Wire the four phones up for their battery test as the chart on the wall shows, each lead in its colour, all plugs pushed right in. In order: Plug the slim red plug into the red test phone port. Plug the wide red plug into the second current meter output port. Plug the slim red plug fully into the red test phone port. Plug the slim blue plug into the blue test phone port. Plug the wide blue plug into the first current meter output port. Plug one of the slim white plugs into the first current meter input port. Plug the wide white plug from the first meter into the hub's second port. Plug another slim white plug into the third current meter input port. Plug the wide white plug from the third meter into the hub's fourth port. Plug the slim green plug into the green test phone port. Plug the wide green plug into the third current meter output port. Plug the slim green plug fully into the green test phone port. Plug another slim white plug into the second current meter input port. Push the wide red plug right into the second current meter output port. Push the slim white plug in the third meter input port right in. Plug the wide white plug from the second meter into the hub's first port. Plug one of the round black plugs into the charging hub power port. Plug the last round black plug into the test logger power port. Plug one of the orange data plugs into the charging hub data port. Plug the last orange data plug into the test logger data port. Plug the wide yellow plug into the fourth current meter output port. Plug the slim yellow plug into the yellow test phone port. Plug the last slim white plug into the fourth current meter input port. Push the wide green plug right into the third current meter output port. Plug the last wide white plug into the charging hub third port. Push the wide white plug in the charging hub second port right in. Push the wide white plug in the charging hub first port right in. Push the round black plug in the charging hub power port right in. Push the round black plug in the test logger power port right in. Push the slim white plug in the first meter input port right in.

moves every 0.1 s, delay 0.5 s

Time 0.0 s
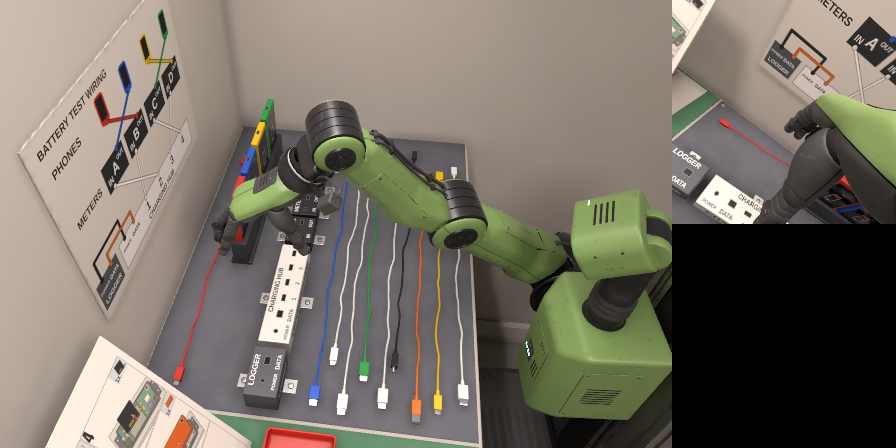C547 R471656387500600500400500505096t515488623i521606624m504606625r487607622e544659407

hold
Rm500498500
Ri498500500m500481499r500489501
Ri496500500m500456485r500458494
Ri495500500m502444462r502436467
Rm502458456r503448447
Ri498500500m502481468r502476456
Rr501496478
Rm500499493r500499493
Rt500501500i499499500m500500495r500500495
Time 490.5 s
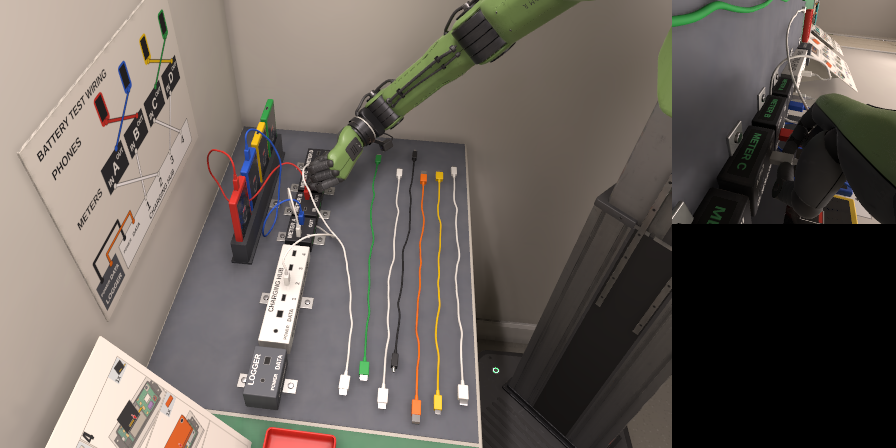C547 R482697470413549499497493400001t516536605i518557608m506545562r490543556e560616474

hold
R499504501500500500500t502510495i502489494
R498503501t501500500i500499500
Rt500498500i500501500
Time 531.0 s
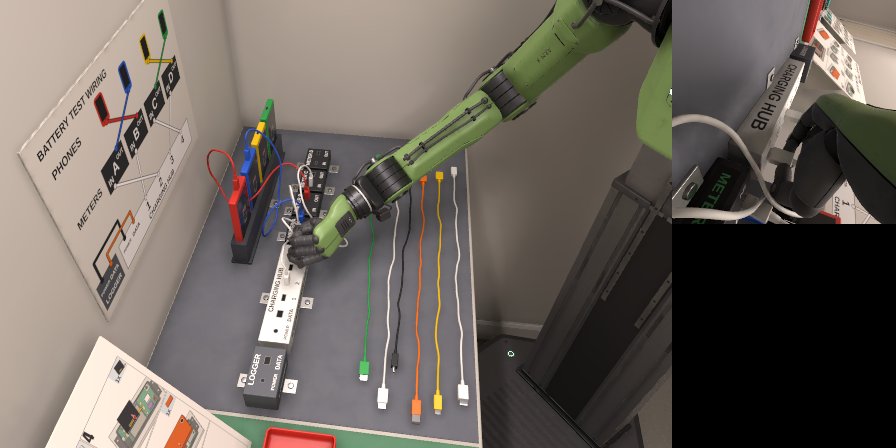C547 R475695422408539511488500401002t518534606i519559607m507544569r490540561e579649477

R501502501
R500503502m500501498r500501498
hold
R500504502
R500505502
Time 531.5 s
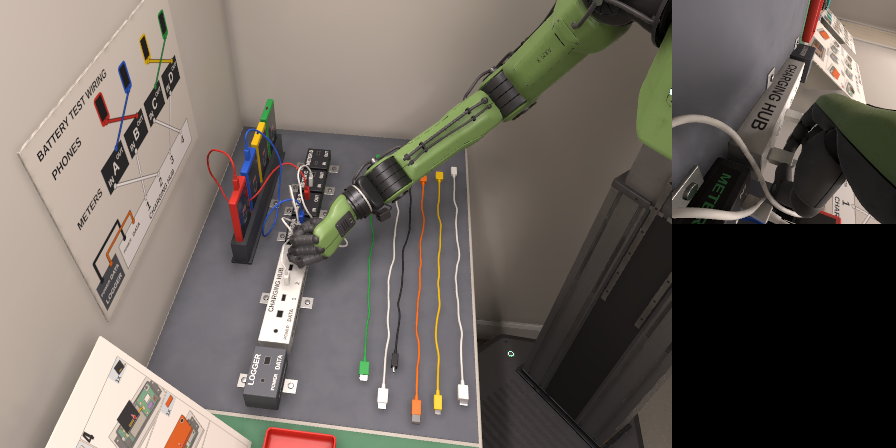C547 R475695422408539511488500401002t518534606i518559607m507544566r490541559e579649477

hold
R501506503
R501506504
R501507505
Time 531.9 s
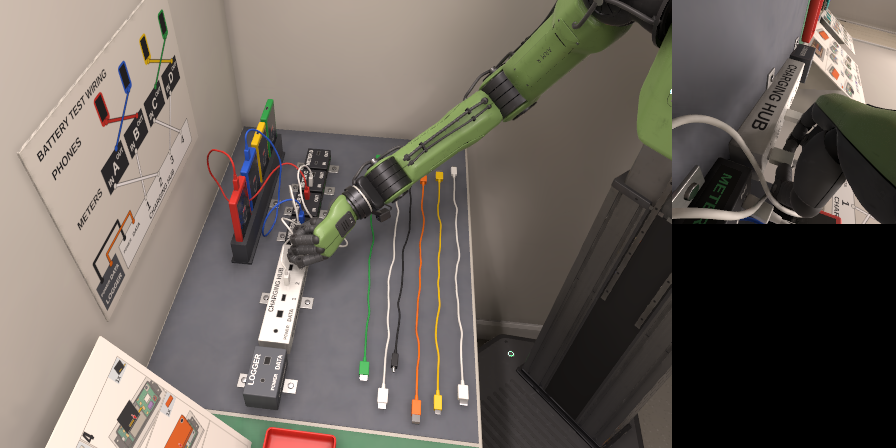C547 R475695422408538511488499401002t517535606i519559608m507544563r490542556e579649477

hold
R500508505
hold
hold
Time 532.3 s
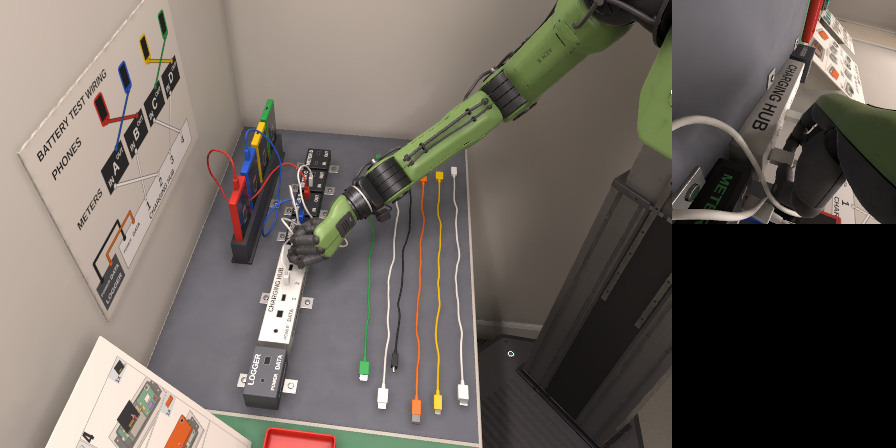C547 R476696422408538510488499401002t517535606i519559608m507545563r490542556e579649477

hold
hold
R501507504
hold
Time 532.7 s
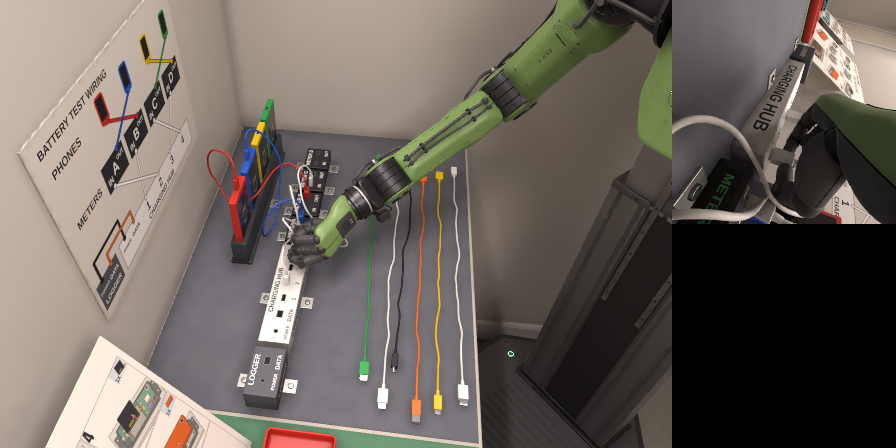C547 R476696422408538510489499401002t517535606i518559608m507545563r490542556e579649477

R501508504
R501508503
R501508504
R501508504
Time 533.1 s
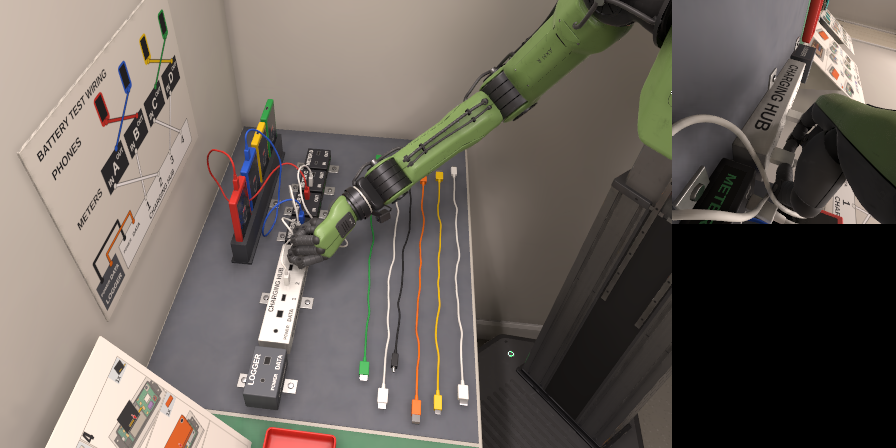C547 R475696422408538510488499401002t517535606i518559608m507545563r490542556e579649477

hold
hold
R500505502t504517490i504481488m500500501r500501501
R500502500500500500500t503509496i502489494m500499505r500499504
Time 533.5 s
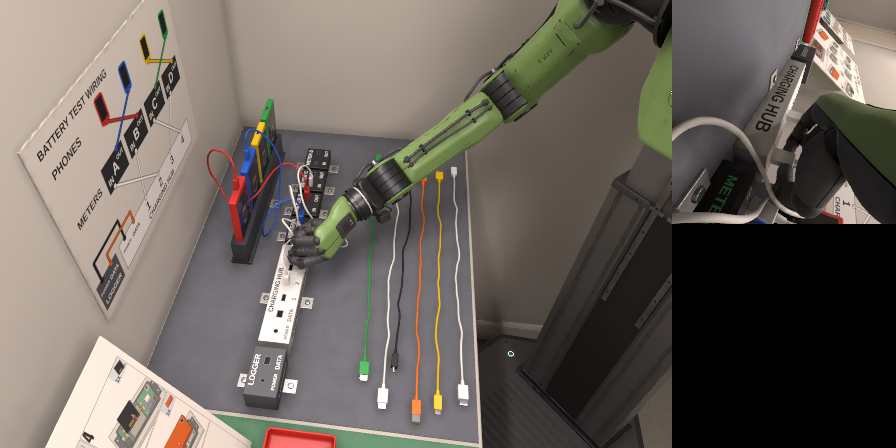C547 R476696422408538510488499401002t516535606i518559608m507545563r490542556e579649476

R500502500t502500500i500500498m500499506r500499507
R501502500t501496501i499504500m500498508r500499507
R503502500i499504500m500500507r500499506
R505501499500499500500t501496501i500503500r500499504
R507498499500499499500t501498500m500500502
R509496499500499499500i500500499m500500501
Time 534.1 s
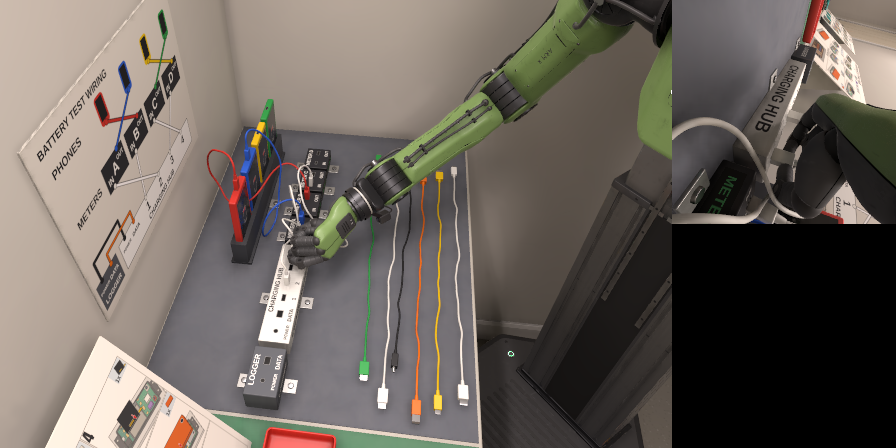C547 R476696422408538510488499401002t516534606i518559608m507544564r490542557e579649476

R509493499500499499500i500499500
R509491498500498499500t500501500
R506493498
R502497499
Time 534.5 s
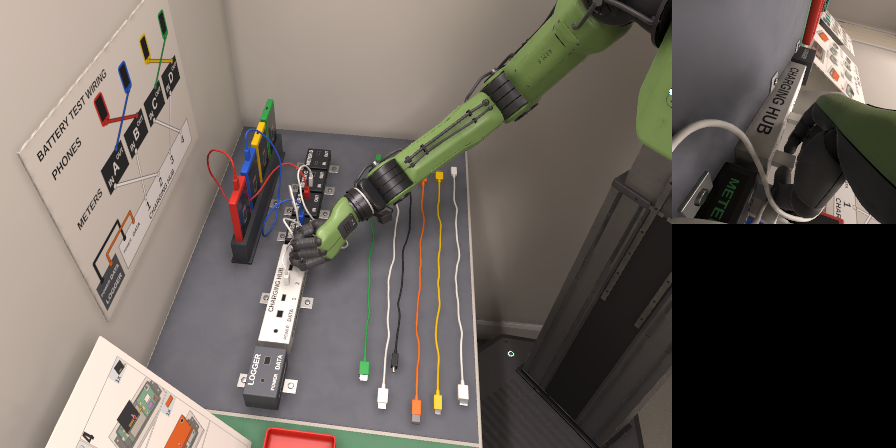C547 R477697422408538510489499401007t517531607i518563608m507543573r490540565e580649477

hold
hold
hold
R511498498503498500500
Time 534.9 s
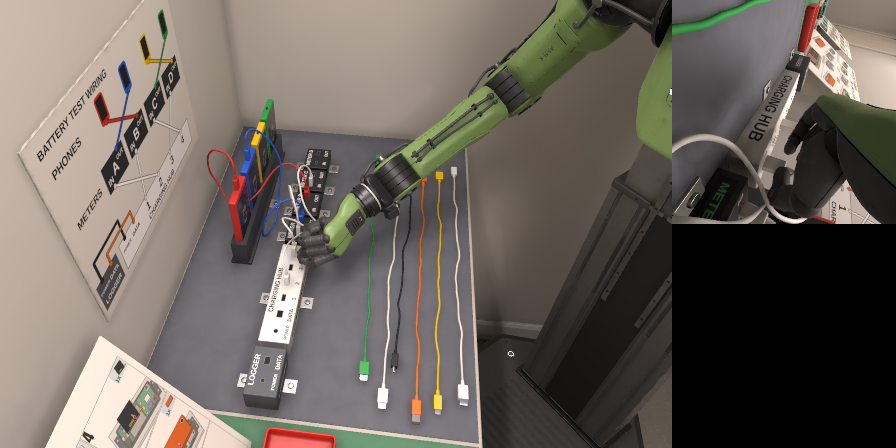C547 R481694421409540508491499400008t518530606i518563608m507543574r490540566e582647480

R522496497508497500500
R518495497516499500500
R507495498522501500500
R497496498526502499500
R493497499527501498500
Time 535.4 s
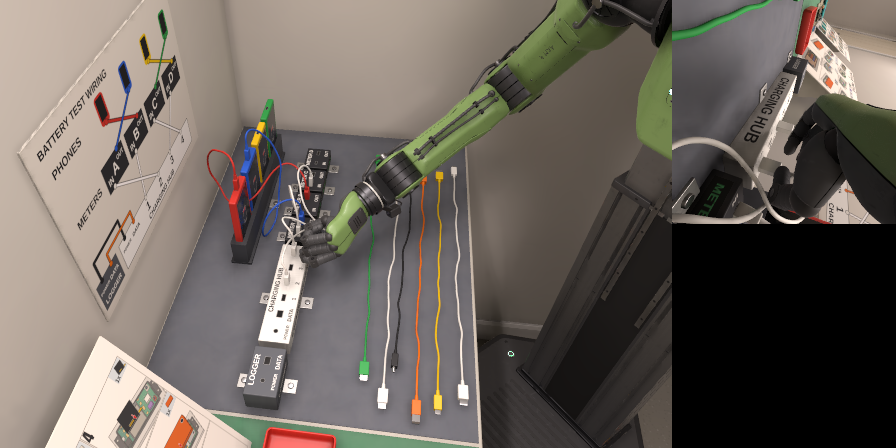C547 R481693421409540507492499400007t518531607i518563608m507543574r490540566e582647481

R496496500526500496500
R502495502524499494500
R508495503519499494500
R511497504512498495500
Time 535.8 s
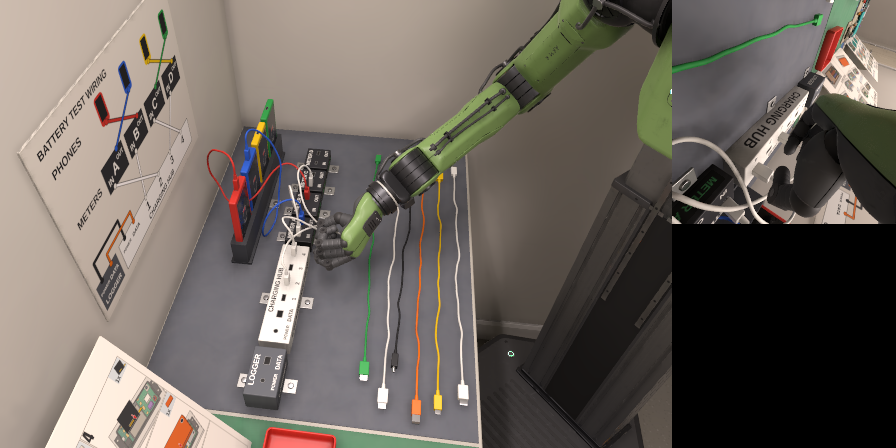C547 R487691420409537516493525403007t518531607i518563608m507543574r490540566e586647481

R508499503506499497500
hold
hold
hold
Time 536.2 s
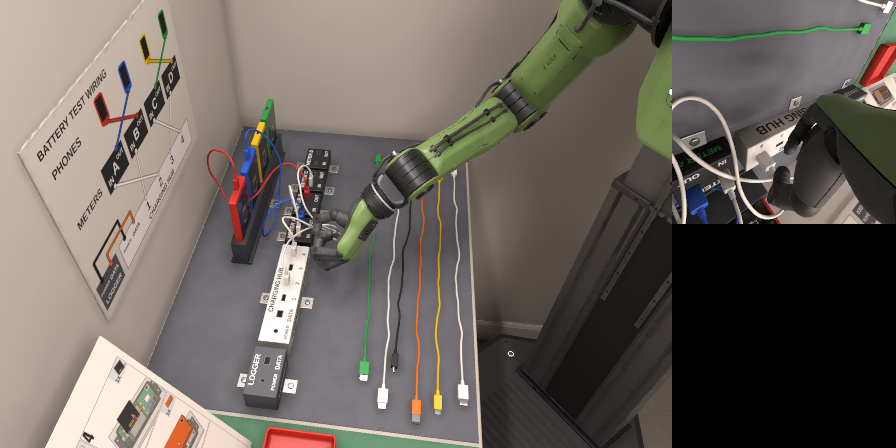C547 R486689421411534529496559419007t518531607i518563608m507543574r490540566e584652473

hold
hold
R500495500e500495500
R500487500e500486500
R500479500e500479500
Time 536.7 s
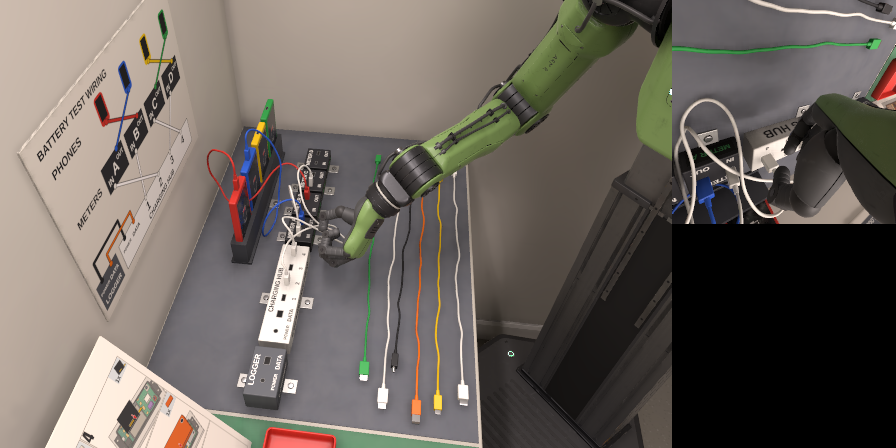C547 R489689422412535531500565424007t518531607i518563608m507543574r490540566e584652472

R500477500e500477500
R500480500e500479500
R500486500e501485500
hold
hold
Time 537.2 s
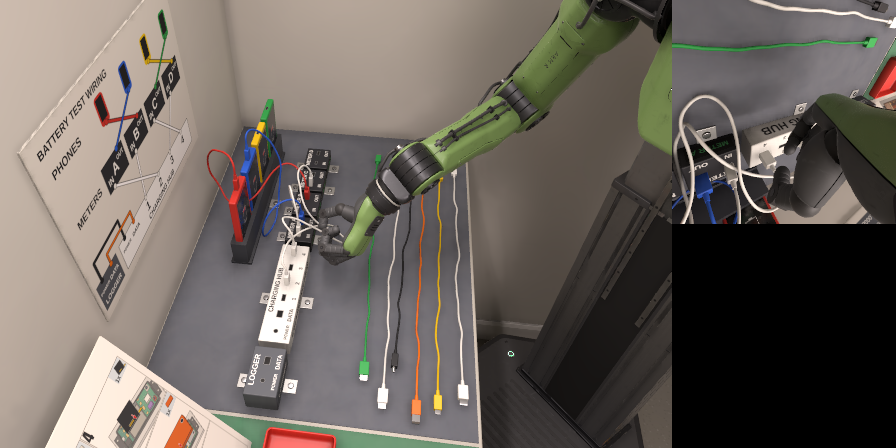C547 R489686422412535531500565424007t518531607i518563608m507543574r490540566e584650472

hold
hold
hold
B500500494
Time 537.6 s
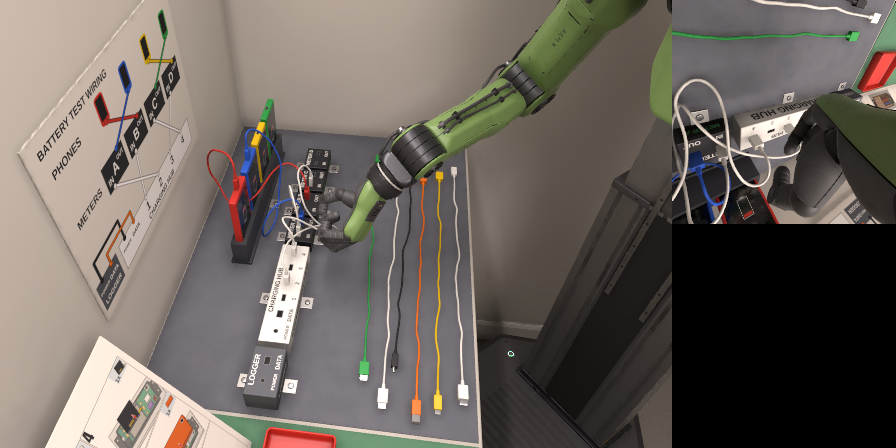C547 R489678422412535531500565424007t518531607i518563608m507543574r490540566e584641472

B500500480
B500500463
R501500501 B500500448
R501500502 B500500438
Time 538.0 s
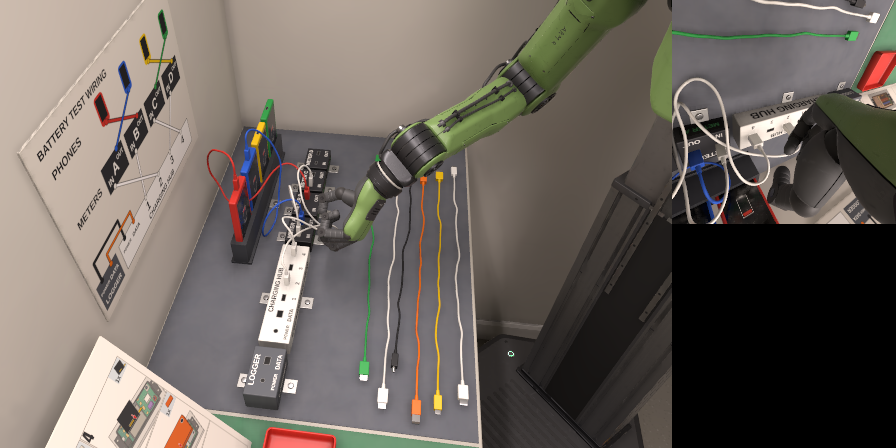C547 R489678422412535531500565424007t518531607i518563608m507543574r490540566e584641472

B500500432
B500500432
B500500437
B500500447
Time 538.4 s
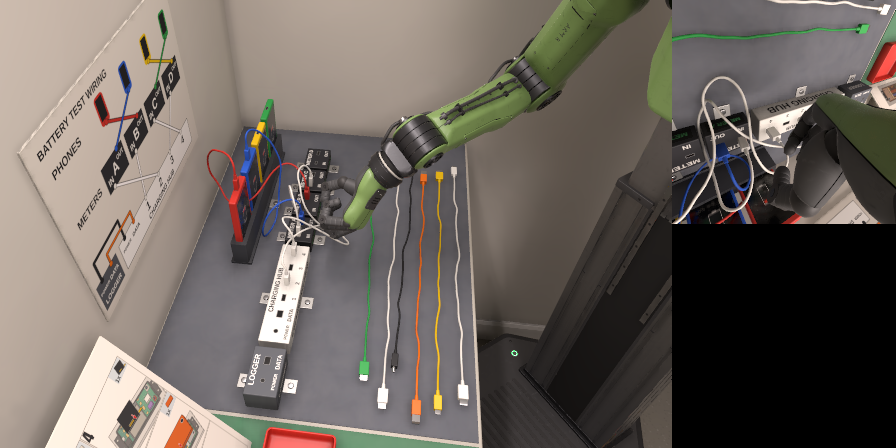C547 R490678432414535537494565424007t518531607i518563608m507543574r490540566e588641474

B500500460
B500500477
R499500499
R499500498
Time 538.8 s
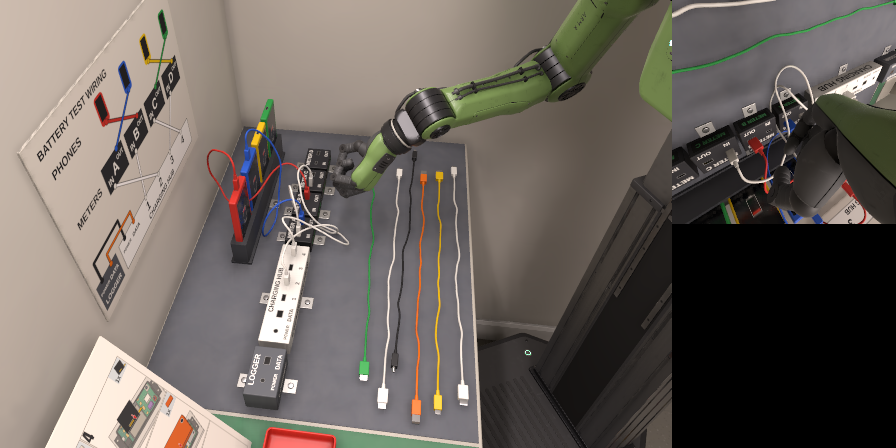C547 R498678460423535553479565427007t518531607i518563608m507543574r490540566e601641482

hold
hold
hold
R507497503504499497500
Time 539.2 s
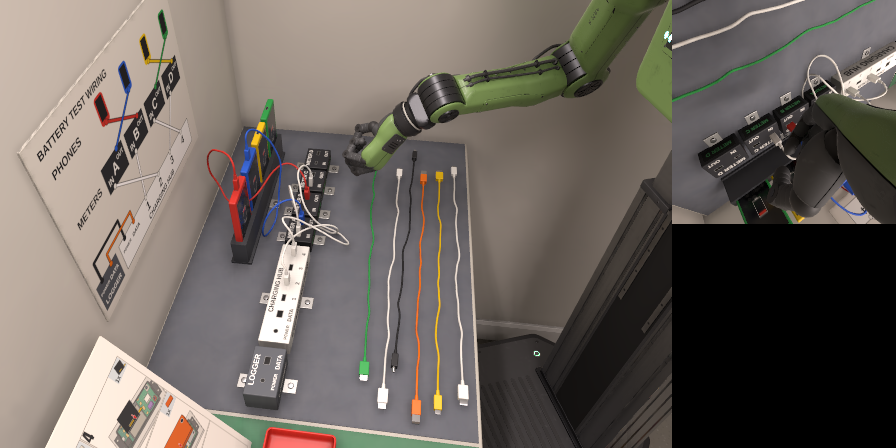C547 R504678474429535561472565429007t518531607i518563608m507543574r490540566e611641485

R515495507509497492500
R520495512515496488500
R522497517518495484500
R520500522519495481500
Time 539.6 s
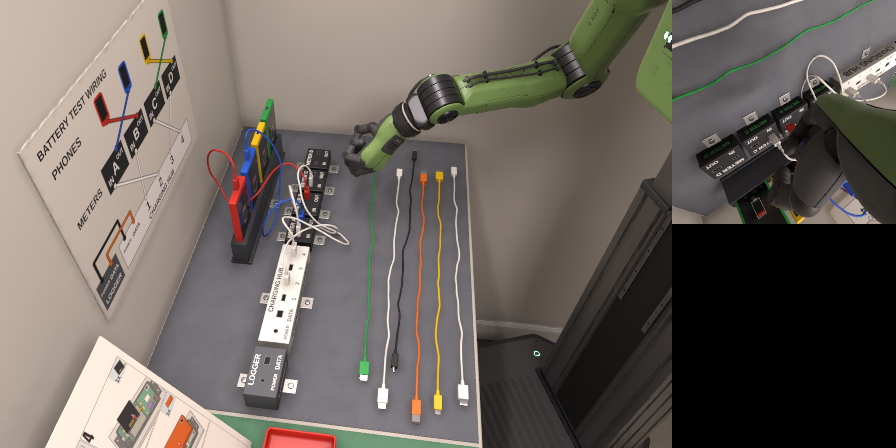C547 R504678473429536561472565429007t518531607i518563608m507543574r490540566e611641484

R515504525519496480500
R509507528518497479500
R506510529516498478500
R503512529514498476500
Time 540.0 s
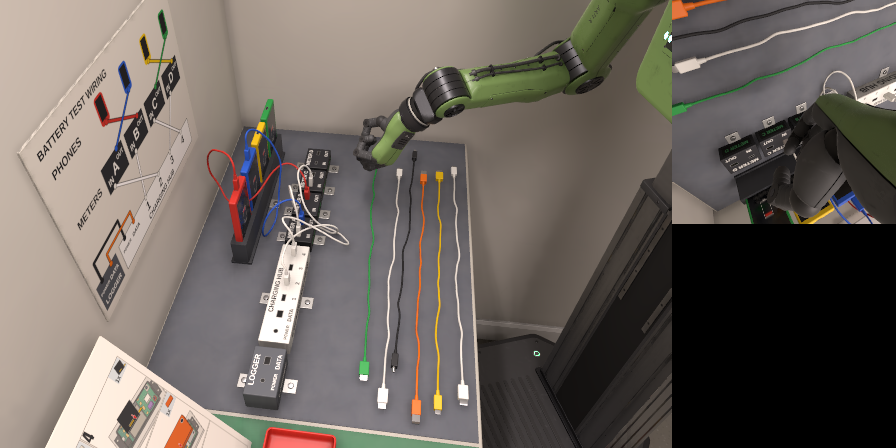C547 R511676477431535563485578440007t518531607i518563608m507543574r490540566e612640486

R501513529513499475500
R499514527510499474500
R497515526507499474500
R497515522504500473500
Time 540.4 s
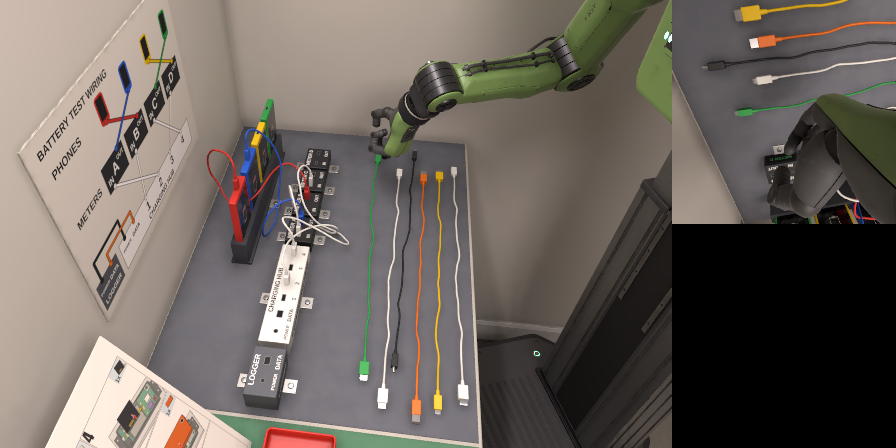C547 R517679488437538568514592463007t518531607i518563608m507543574r490540566e608639488

R497514519502500473500
R497514514498500473500
R498513509495500473500
R499512502492499474500
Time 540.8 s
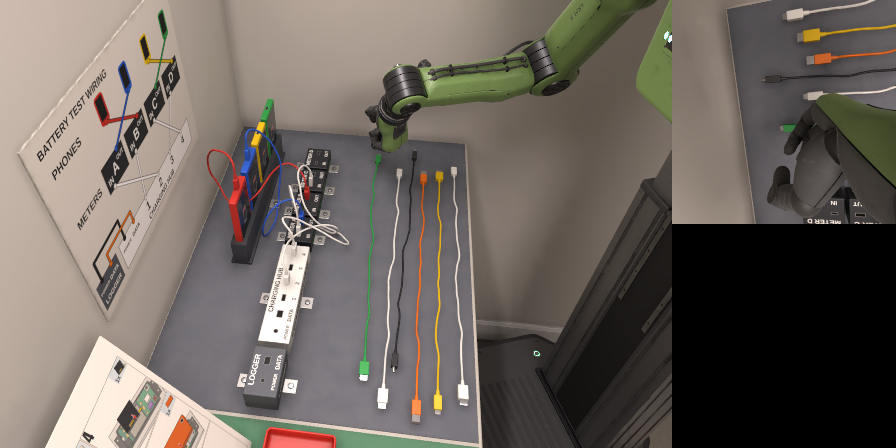C547 R518685500451546574548585479007t518531607i518563608m507543574r490540566e597640485

R500511497490499475500
R502509491488498476500
R503508486486497477500
R504509479484495479500
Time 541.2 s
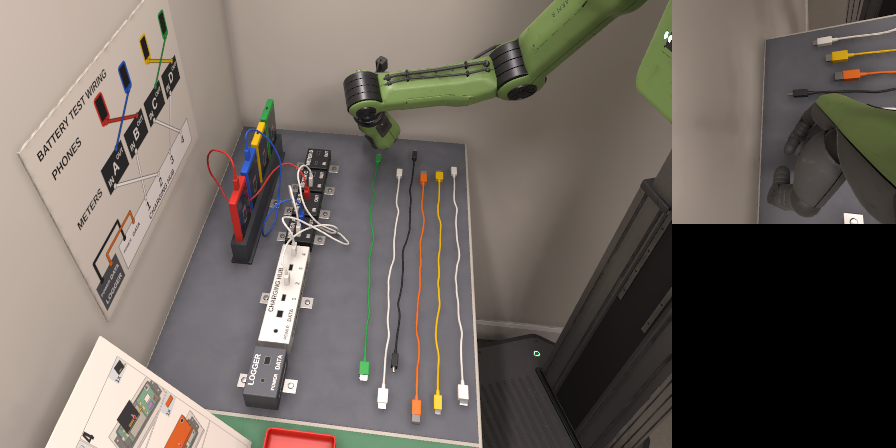C547 R517692507473562574578559480007t518531607i518563608m507543574r490540566e581639480

R505509475483493483500
R506510479488492490500
R505510488494493497500
R504507495497496500500
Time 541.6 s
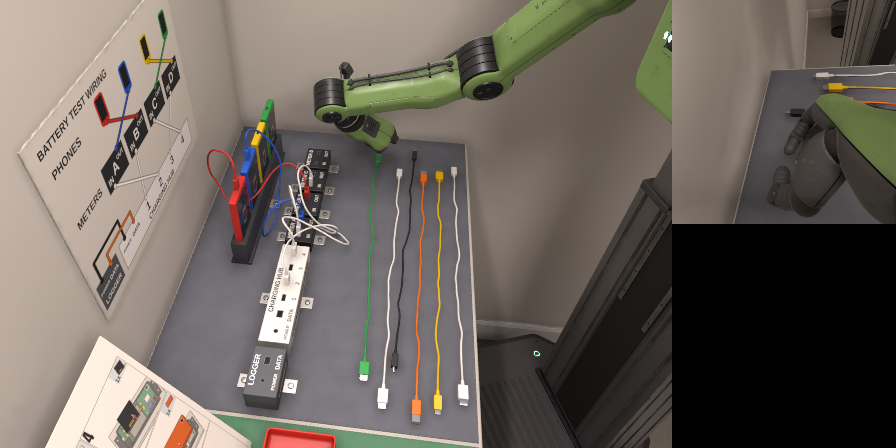C547 R519697505497579562594523475007t518531607i518563608m507543574r490540566e564635474

hold
hold
hold
R500501500
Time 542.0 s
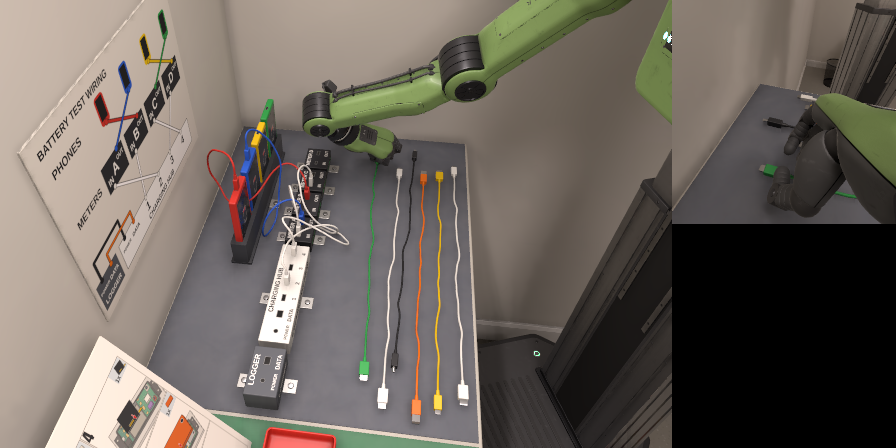C547 R521702495509589545599499483007t518531607i518563608m507543574r490540566e555631467

R500502502
R500503503
R500503504
R501503504
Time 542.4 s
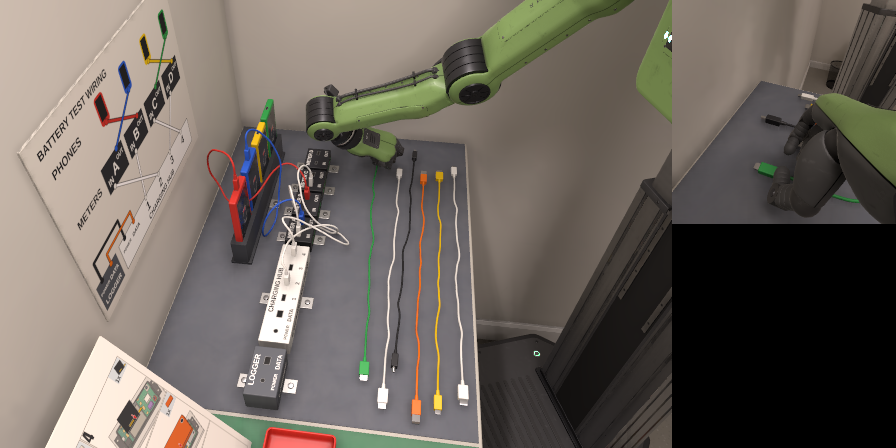C547 R522703495508589544599499486007t518531607i518563608m507543574r490540566e556632466

R501504504
R501504504
R501504504
R500505502500501501500
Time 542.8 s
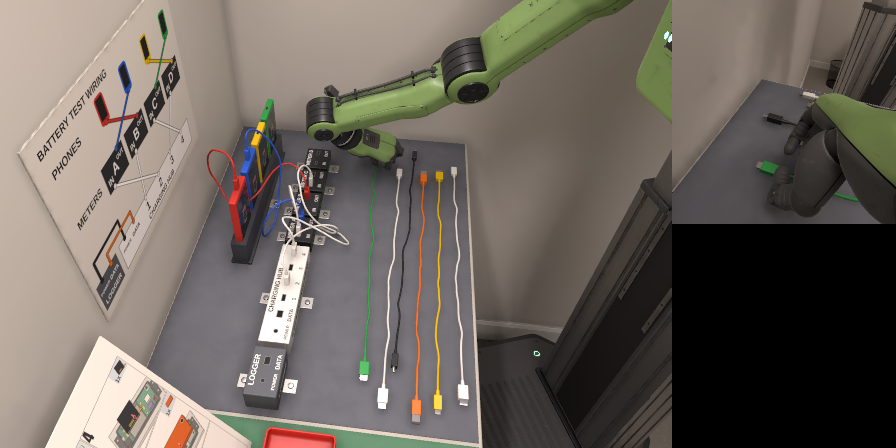C547 R522704496508590544599499485007t518531607i518563608m507543574r490540566e556631466

R500505500
R499505499499501500500
R499505499
R500506500499500501500
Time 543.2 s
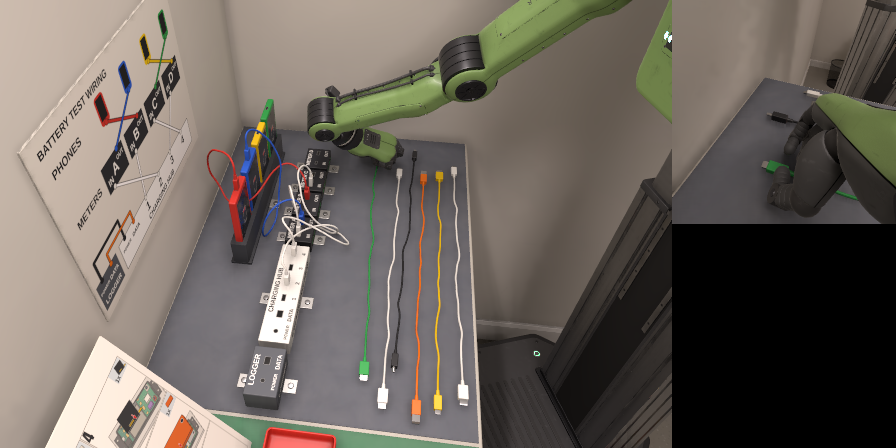C547 R522706497507590544599499485007t518531607i518563608m507543574r490540566e555631467

R500506500
R500505500499500501500
R500504500
R500500500500500500500t499499500
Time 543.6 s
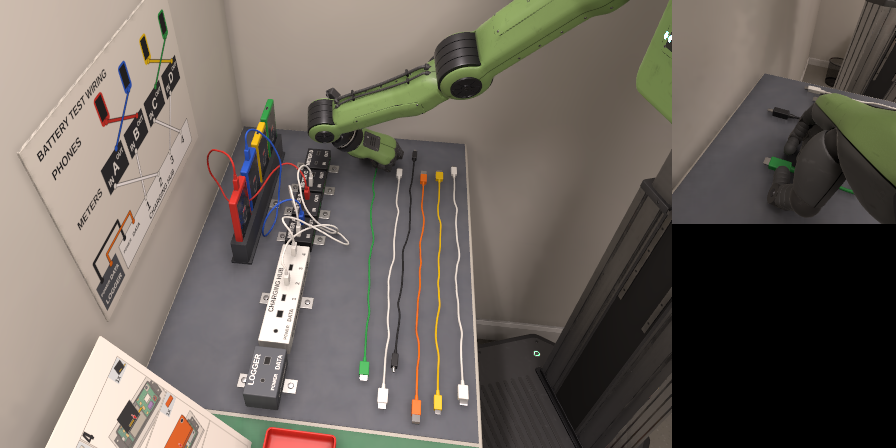C547 R522708498508590543599499484007t518531607i518563608m507543574r490540566e552629466

Ri499500500
hold
hold
hold
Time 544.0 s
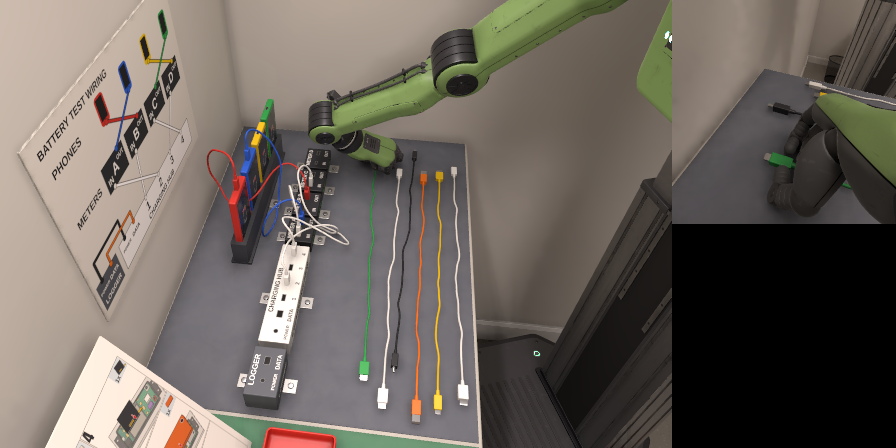C547 R522709498507590542599500484007t518531606i518563607m507543574r490540566e550627466

Rt500499501
Rt500502501i500497501
Rt500504500i501496500
Rt500504500i501495500
